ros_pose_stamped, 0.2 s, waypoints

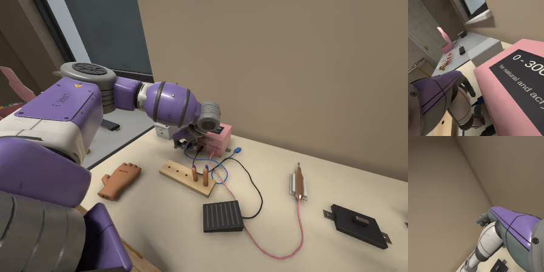R 434 -162 410, 53 73 -43, 81 -59 0, 96, tips 15 -12 123, 21 106 124, 4 106 125, -13 107 122. L 448 409 24, 4 4 -100, 30 -95 -3, 13, tips 18 -27 107, 18 -66 108, 6 -44 72, -10 -40 66. Base. Head 43 36. Camera 182 60 405, 59 55 -58, 68 -73 0
right_pose: {position: {x: 0.4336, y: -0.1625, z: 0.4099}, orientation: {x: -0.755, y: -0.383, z: -0.475, w: 0.241}}
right_gripper: {position: 0.0960}
right_thumb: {thumb_x: 0.0149, thumb_y: -0.0120, thumb_z: 0.1231}
right_index: {index_x: 0.0211, index_y: 0.1056, index_z: 0.1242}
right_middle: {middle_x: 0.0039, middle_y: 0.1063, middle_z: 0.1253}
right_ring: {ring_x: -0.0126, ring_y: 0.1067, ring_z: 0.1216}
left_pose: {position: {x: 0.4479, y: 0.4092, z: 0.0245}, orientation: {x: -0.988, y: -0.153, z: -0.022, w: 0.019}}
left_gripper: {position: 0.0130}
left_thumb: {thumb_x: 0.0183, thumb_y: -0.0267, thumb_z: 0.1073}
left_index: {index_x: 0.0176, index_y: -0.0657, index_z: 0.1076}
left_middle: {middle_x: 0.0065, middle_y: -0.0437, middle_z: 0.0720}
left_ring: {ring_x: -0.0099, ring_y: -0.0404, ring_z: 0.0656}
base: {forward: 0.0000, left: 0.0000, turn_left: 0.000}
head: {pan: 0.748, tilt: 0.625}

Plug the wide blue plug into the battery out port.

right_pose: {position: {x: 0.4336, y: -0.1626, z: 0.4101}, orientation: {x: -0.755, y: -0.383, z: -0.475, w: 0.241}}
left_pose: {position: {x: 0.4448, y: 0.4068, z: 0.0393}, orientation: {x: -0.988, y: -0.153, z: -0.024, w: 0.018}}
left_gripper: {position: 0.0164}
left_thumb: {thumb_x: 0.0176, thumb_y: -0.0253, thumb_z: 0.1059}
left_index: {index_x: 0.0175, index_y: -0.0682, index_z: 0.1075}
left_middle: {middle_x: 0.0065, middle_y: -0.0437, middle_z: 0.0747}
left_ring: {ring_x: -0.0099, ring_y: -0.0402, ring_z: 0.0656}
base: {forward: -0.0005, left: -0.0004, turn_left: 0.000}
head: {pan: 0.736, tilt: 0.625}
